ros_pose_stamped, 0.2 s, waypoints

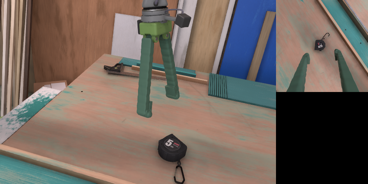R 671 -484 160, 7 -21 -98, -94 -34 0, 112. Camera 320 -922 518, 46 73 -51, 87 -49 9
pose: {position: {x: 0.6713, y: -0.4837, z: 0.1600}, orientation: {x: 0.814, y: -0.570, z: 0.088, w: 0.065}}
gripper: {position: 0.1120}

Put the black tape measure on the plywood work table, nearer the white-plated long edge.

pose: {position: {x: 0.6894, y: -0.5148, z: 0.1329}, orientation: {x: 0.773, y: -0.621, z: 0.103, w: 0.081}}
